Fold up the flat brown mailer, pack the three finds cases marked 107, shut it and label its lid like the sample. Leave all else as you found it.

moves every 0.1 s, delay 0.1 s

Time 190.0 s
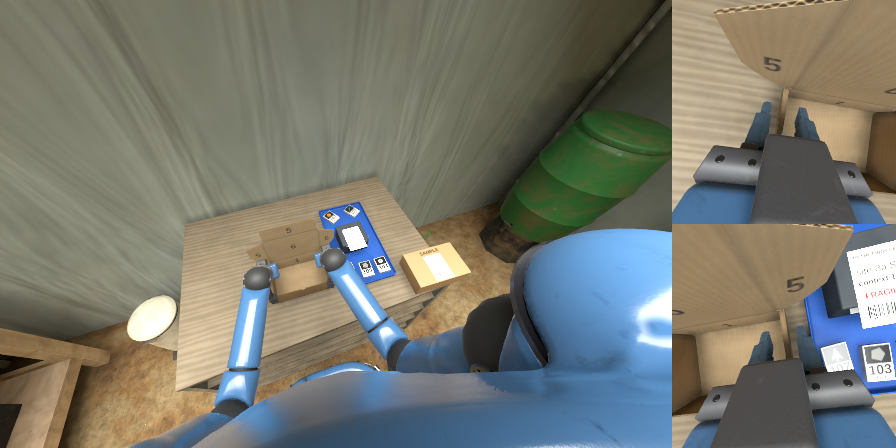C552 R493698365483582555596500529037e548653266 L439698349483582555596500529036e450653237 E483552

R501499499 L501499499
L501499499
R501499500
L501500500
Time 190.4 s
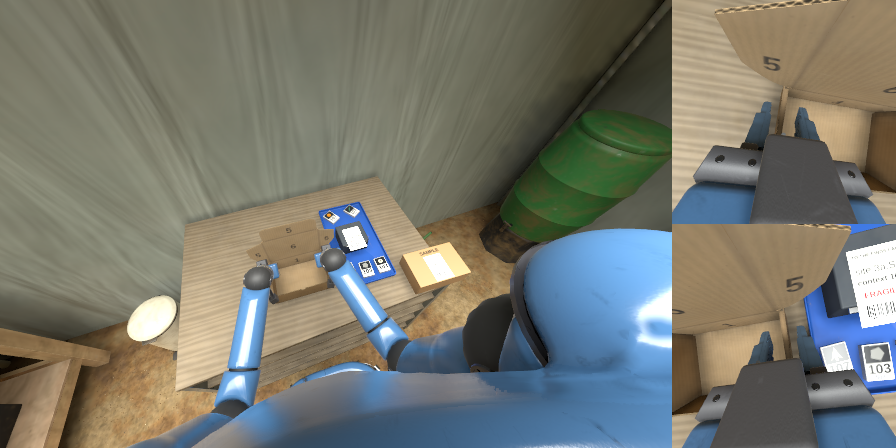C552 R493698365483582555596500529037e548653266 L439698349483582555596500529036e450653237 E483552

hold
hold
R510497496496508502540 L490487500501499499500
R522495492491517505540 L480473500503499497500
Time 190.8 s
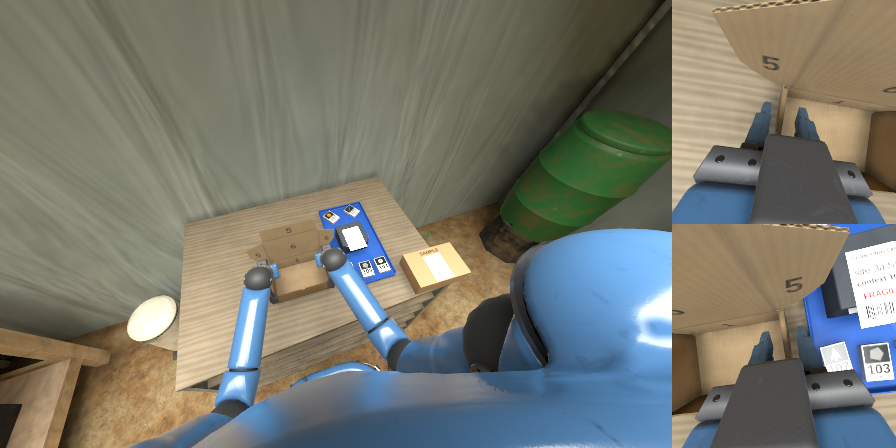C552 R494698364484582554596501528037e548653266 L439697349483582555596500530036e450653237 E483552

R529495489487525507540 L473461498504499496500
R531495487484531507540 L469453495505500496500
R528496486484534506540 L468449492507501497500
R524500487485535506540 L469449489507501498500
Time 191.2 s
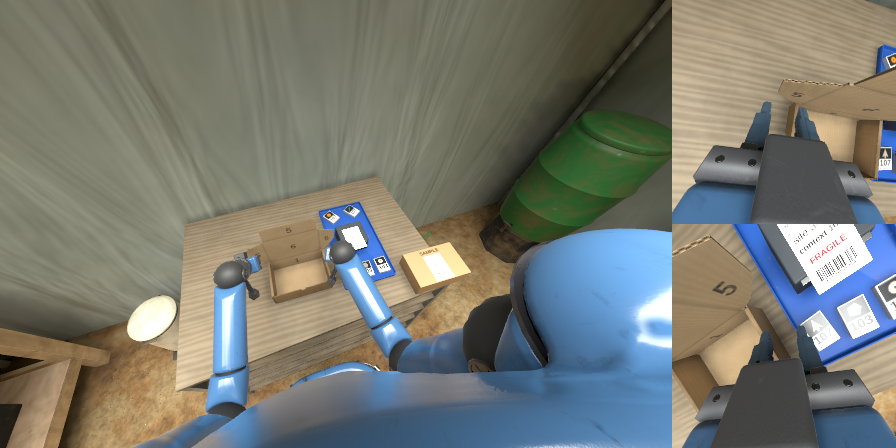C552 R507695360494591541598512486037e548653266 L426679348488579561595492530036e448653236 E483552

R519503490485536505540 L471449485507502500500
R515505493485537504540 L473448482508503501500
R513507496485537504540 L476449479508504502500
R512509498486536505529 L479449476508505504500
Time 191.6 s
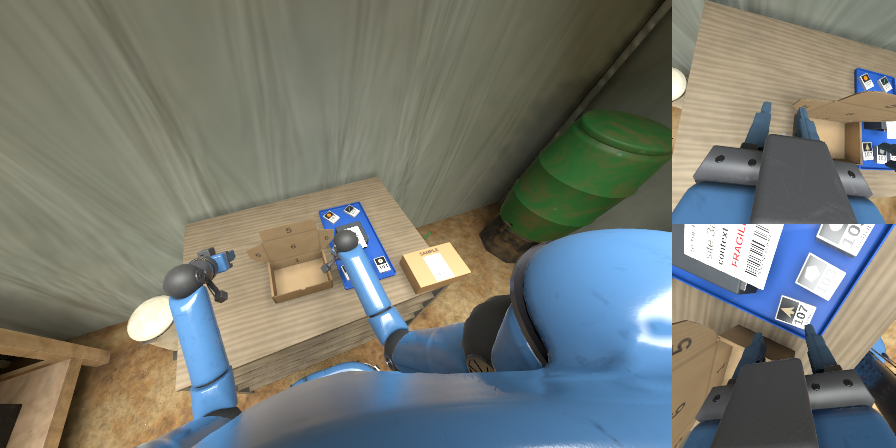C552 R515697355504598519574510433065e546652272 L414655340491571570596488525036e447653235 E483552

R512507499488531505500 L483449472508505506500
R511505499490523505500 L486451470508505508500
R507502499494512503500 L491459472507505508500
R502500500499504501500 L495469477505504507500
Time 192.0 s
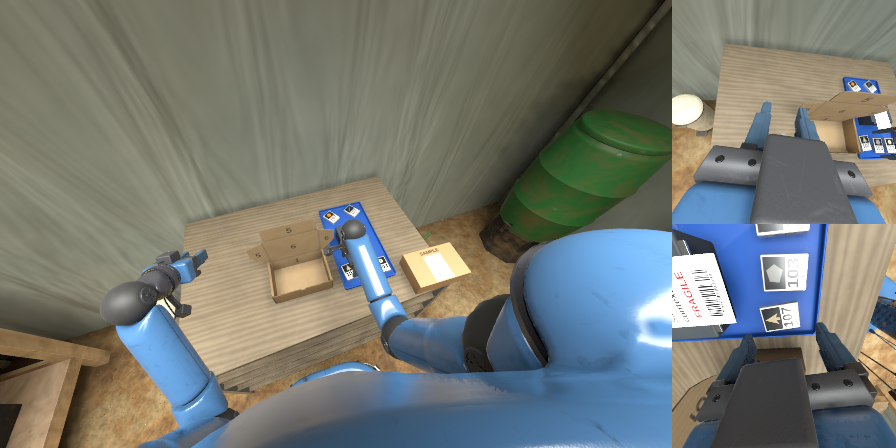C552 R520700355501600500540500408087e545651279 L407633327490561579599496516036e445653234 E483552

L497483488503502504500
L499495497501501501500
hold
hold
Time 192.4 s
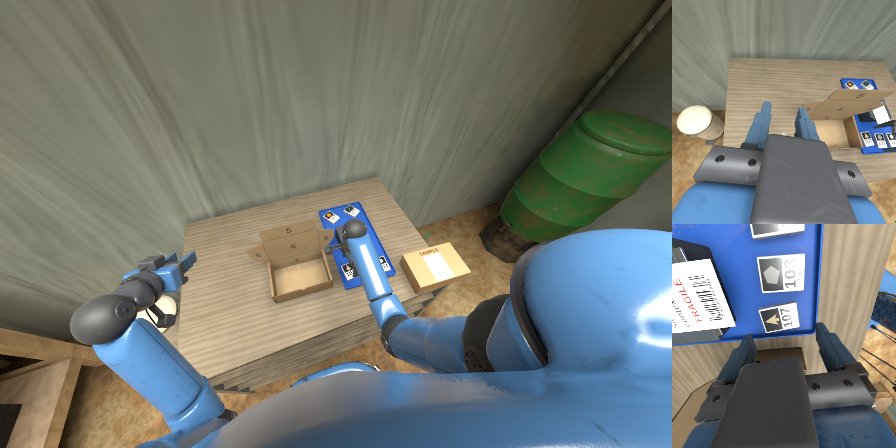C552 R520700355500600500538500408087e546651280 L406627323490557581599500512036e445653233 E483552

hold
hold
R499510501
R499521502
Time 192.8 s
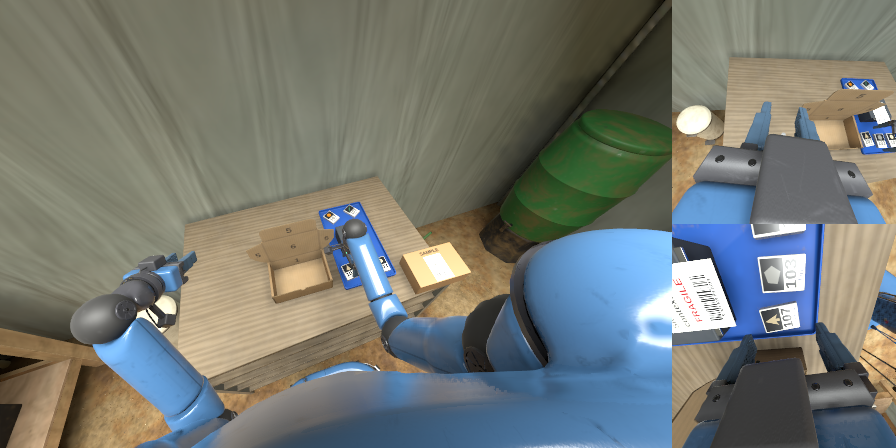C552 R520701355500600500539500408087e545651280 L406627323490558581599500512036e445653233 E483552

R498529503500499500500
R498531503
R499526502
R500519501500500501500
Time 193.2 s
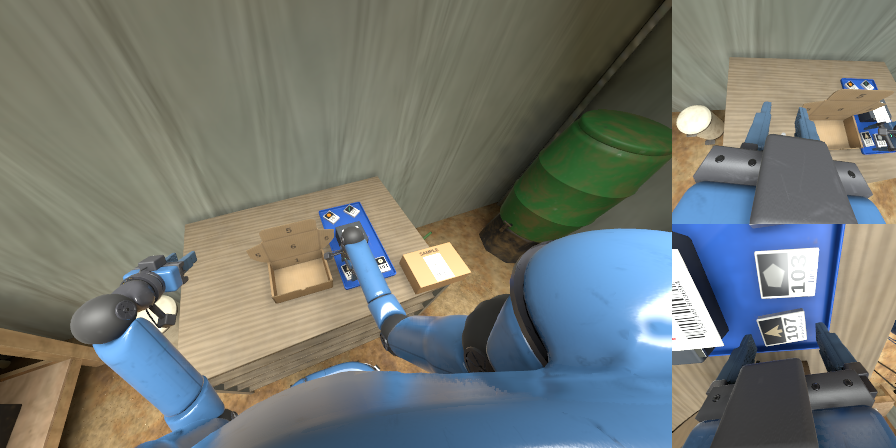C552 R519714356501600500539500408087e545650281 L406627323490558581599500512036e445653233 E483552

R500513500
R500508500
R500504500
hold
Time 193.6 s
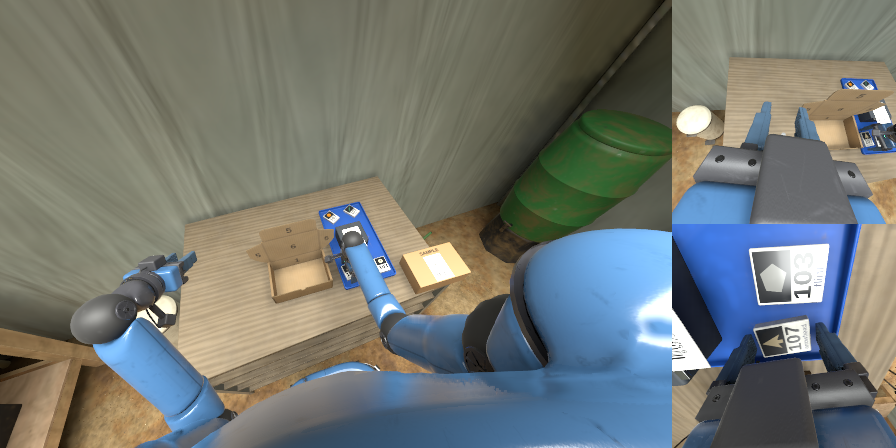C552 R519719356500600500539500408087e545650282 L406627323490558581599500512036e445653233 E483552

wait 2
R500499500500500500496
hold
R500500500
R500500500500500500496
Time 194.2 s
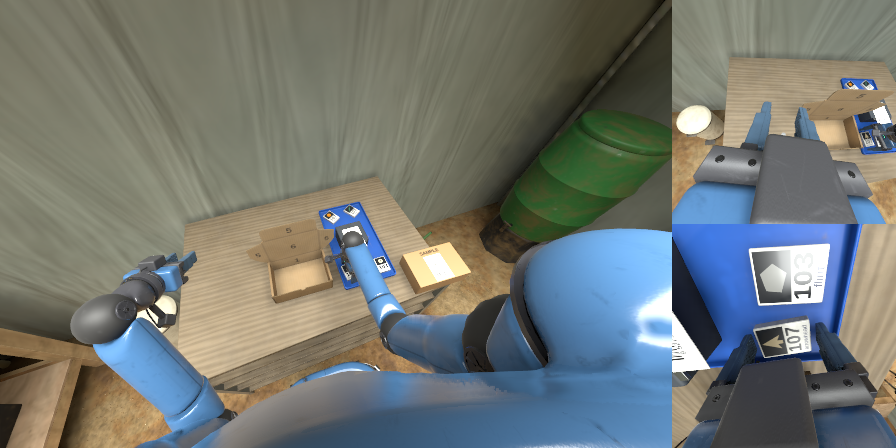C552 R519719356500600500539500408087e545650281 L406627323490558581599500512036e445653233 E483552

hold
R500500500500500500496
hold
R500499500500500500496
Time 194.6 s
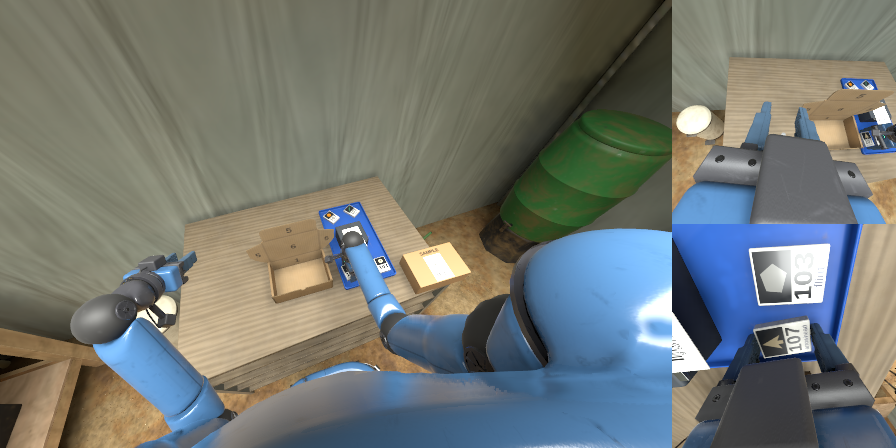C552 R519719356500600500539500408075e545650281 L406627323490558581599500512036e445653233 E483552

hold
R500500500500500500496
hold
R500500499500500500496
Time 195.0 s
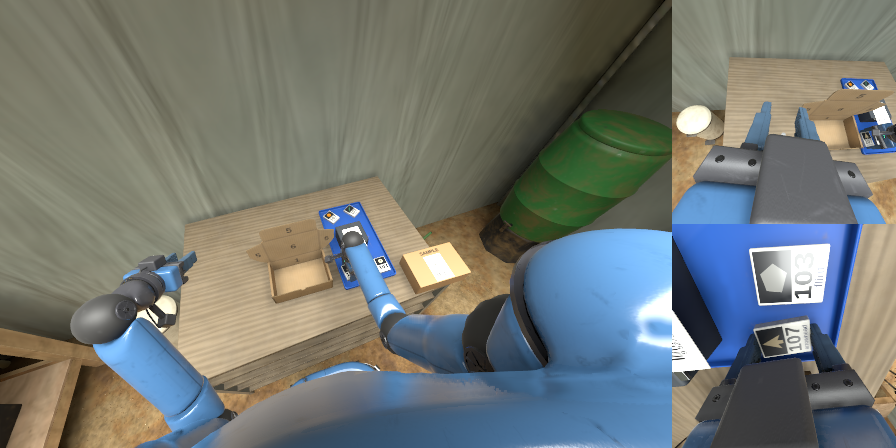C552 R519719357500600500539500408070e545650282 L406627323490558581599500512036e445653233 E483552

hold
R500500500
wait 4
R500491500
R499481500
R494472497499499500500
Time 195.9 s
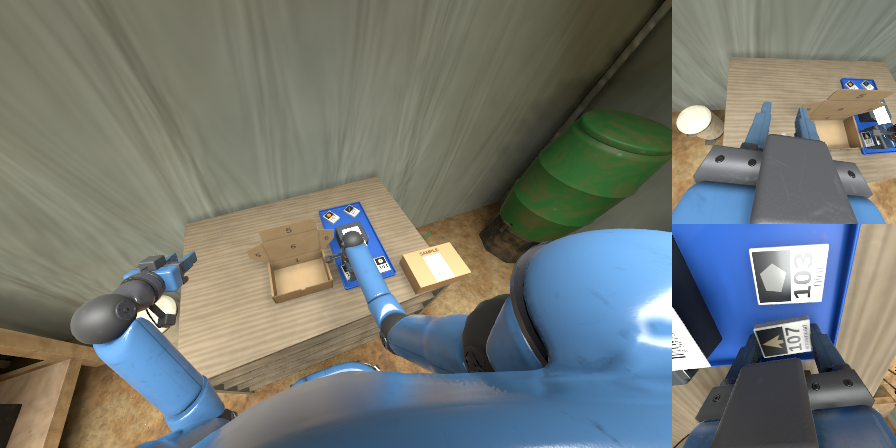C552 R519717356500600500539500408070e545650281 L406627323490558581599500512036e445653233 E483552

R486466494498500501500
R472463492496503505500
R459465491494506509500
R450477497496509506500
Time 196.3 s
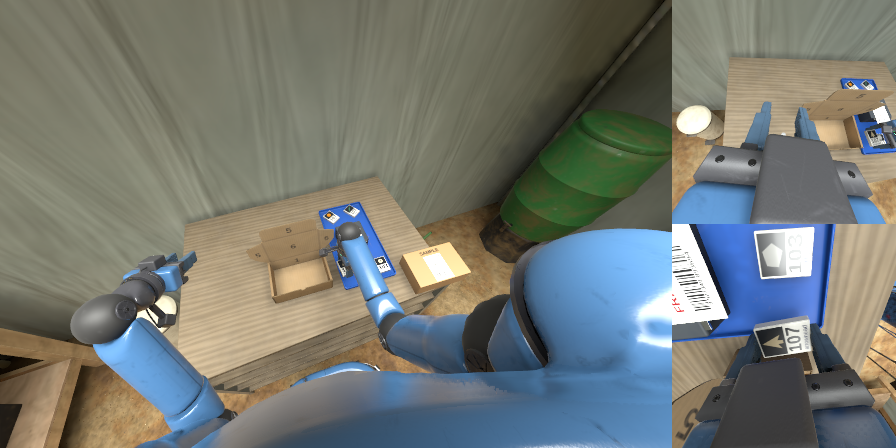C552 R512703354496600497538499408070e544650282 L406627323490557581599500512036e445653233 E483552

R446490502499510501500
R452498502503505495500
R465502500506499491500
R481502499
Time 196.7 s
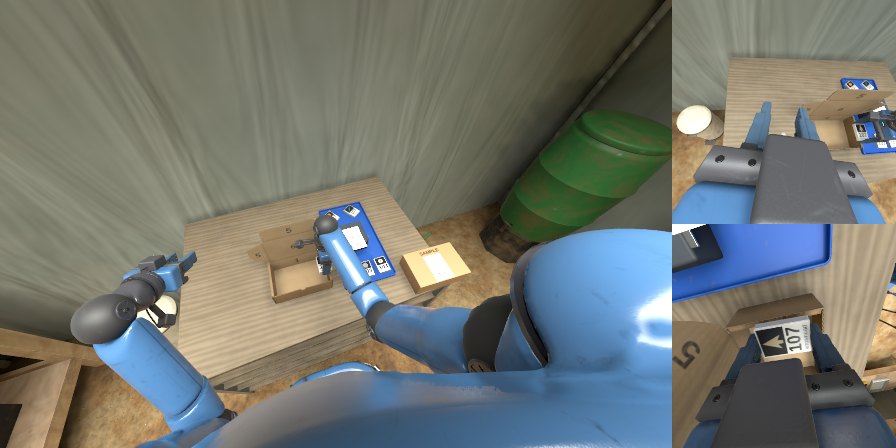C552 R490697354495600496528498404070e535647288 L406627323490558581599500512036e445653233 E483552

R494500499
R501500499500500500500
hold
R500501500
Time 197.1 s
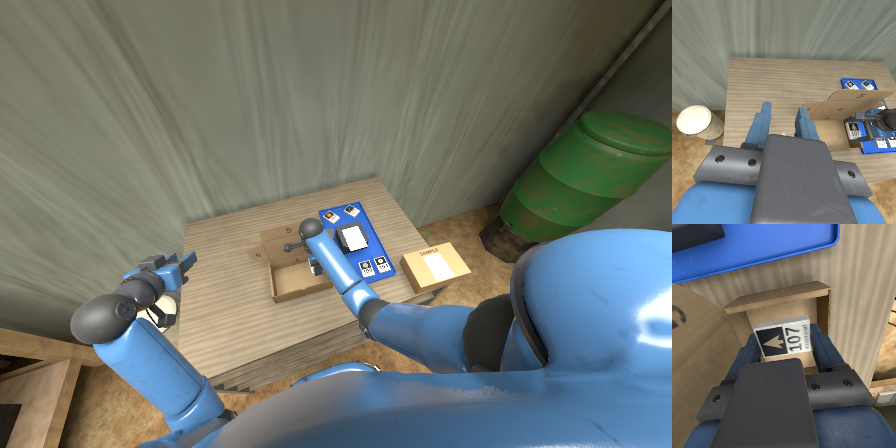C552 R485698354500600500529500404070e532646289 L406627323490557581599500512036e445653233 E483552

R500510501
R500521502
R500530502
R500535502
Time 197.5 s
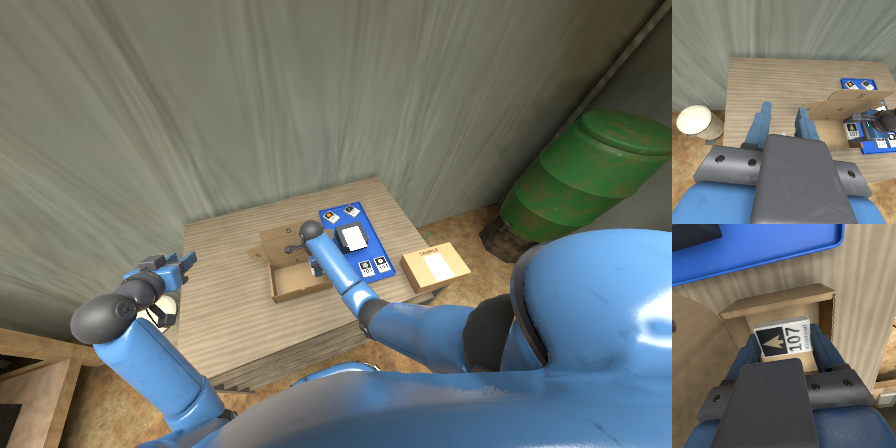C552 R486703354500600500529500404070e532646289 L406627323490558581599500512036e445653233 E483552

R501533501
R500527501501499500500
R500518500
R500510499
